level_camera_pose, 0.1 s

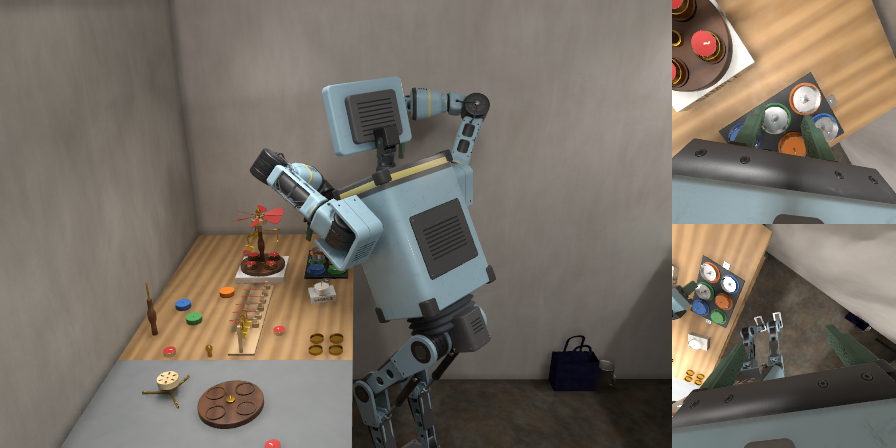R 197 592 2110, 0 100 0, 74 0 68, 110. L -107 861 1997, -22 95 24, 73 0 68, 51. Base. Camera 1779, -1 38 93, 100 3 0
R549648778500600500574500568110 L473715749478595524573500568051 B500500500

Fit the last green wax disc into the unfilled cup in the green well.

L470709737482596519573501568066
